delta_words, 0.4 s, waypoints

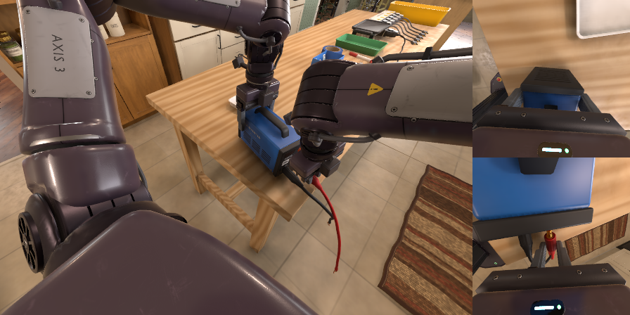R 196 385 257, 26 96 11, 81 -28 52, 20. L 58 353 440, 1 100 -1, 85 0 53, 90. Camera 425, 0 77 64, 100 0 0

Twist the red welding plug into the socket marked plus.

R down 12 away 4 tipnear 3 tipleft 9 close 20 L up 1 tipaway 1 ccw 1 close 30
